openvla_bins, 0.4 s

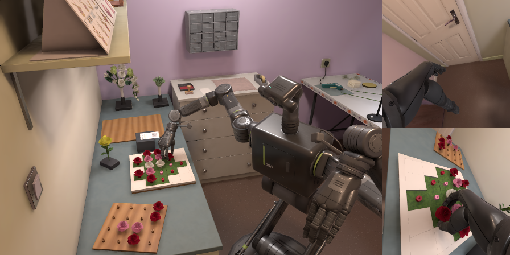R -125 156 1658, 1 86 50, -47 45 -76, 42, tips 16 17 125, 24 74 125, 7 74 125, -10 43 56, -22 42 51. L 317 231 719, 2 88 47, 74 -33 58, 96, tips 15 12 123, 21 -106 124, 4 -106 125, -13 -107 122, -28 -104 102. Base. Camera 973, -3 -88 -48

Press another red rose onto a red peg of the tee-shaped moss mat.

128 123 126 128 128 128 116 128 126 128 128 130 127 128 130 128 128 128 129 128 128 128 128 128 128 128 128 128 255 128 128 128 128 128 128 128 128 128 128 128 128 128 128 128 128 128 128
